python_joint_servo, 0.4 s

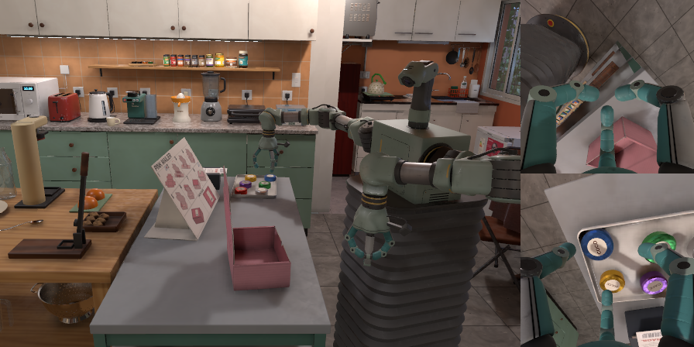R joints 66 93 -73 65 -118 102 88, 282 -743 79, 0 0 -100, 85 53 0, 91, tips 0 -54 147, 46 27 147, -47 27 146. L joints 128 64 -125 133 -108 95 93, 349 302 151, 0 0 -100, 53 85 0, 23, tips 0 20 133, 17 -10 133, -17 -10 133. Torso joints 392. Base. Camera 895 1152 693, -28 -91 -31, -96 28 2
right.servo_j([1.159, 1.629, -1.274, 1.130, -2.057, 1.781, 1.530])
right.gripper.move(0.091)
right.move_thumb(0.000, -0.054, 0.147)
right.move_index(0.046, 0.027, 0.147)
right.move_middle(-0.047, 0.027, 0.146)
left.servo_j([2.227, 1.116, -2.176, 2.324, -1.877, 1.659, 1.623])
left.gripper.move(0.023)
left.move_thumb(0.000, 0.020, 0.133)
left.move_index(0.017, -0.010, 0.133)
left.move_middle(-0.017, -0.010, 0.133)
torso.move(0.392)
base.move(0.000, 0.000, 0.000)

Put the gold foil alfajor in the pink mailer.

right.servo_j([1.173, 1.627, -1.233, 1.120, -2.109, 1.853, 1.491])
right.gripper.move(0.092)
right.move_thumb(0.000, -0.053, 0.146)
right.move_middle(-0.046, 0.027, 0.147)
left.gripper.move(0.024)
left.move_thumb(0.000, 0.021, 0.133)
left.move_index(0.018, -0.011, 0.133)
left.move_middle(-0.017, -0.010, 0.132)
